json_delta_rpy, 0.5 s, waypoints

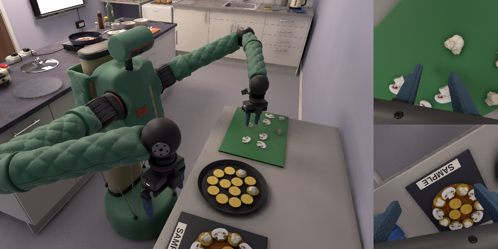R 642 -491 224, 0 0 -100, 8 100 0, 110. L 648 209 64, 0 0 -100, 66 75 0, 40. Camera 921 -825 775, -44 69 -58, 84 54 1

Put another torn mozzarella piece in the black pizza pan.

{"right": {"position": {"x": 0.5, "y": -0.5, "z": -0.7}}, "left": {"position": {"x": -16.7, "y": 41.8, "z": -7.4}, "rotation": {"roll": 0.0, "pitch": 0.0, "yaw": 4.7}}}
